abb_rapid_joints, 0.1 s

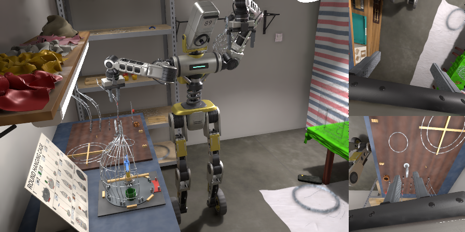R joints 96 -1 74 113 -111 -95 48, 208 -509 286, -18 -5 -98, 27 -96 0, 27. L joints 158 20 -127 74 -30 105 -139, 379 136 531, 0 0 -100, 0 100 0, 110. Torso joints 483. Base. Camera 1750 -521 791, -90 20 -38, 23 97 -6
T_ROB_R: MoveAbsJ [96.2,-1.0,73.7,113.5,-110.9,-95.3,48.4], vmax, fine, tool0;
T_ROB_R: g_MoveTo 26.9;
T_ROB_L: MoveAbsJ [158.4,19.8,-126.9,74.5,-30.1,105.2,-138.9], vmax, fine, tool0;
T_ROB_L: g_MoveTo 110.0;
Set_torso [482.9];
Set_base [0.0,0.0,0.0];

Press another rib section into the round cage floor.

T_ROB_R: MoveAbsJ [96.4,-0.6,73.8,113.9,-110.9,-94.8,46.7], vmax, fine, tool0;
T_ROB_L: MoveAbsJ [158.4,19.8,-126.9,74.5,-30.1,105.2,-138.8], vmax, fine, tool0;
Set_base [-0.1,0.0,0.0];
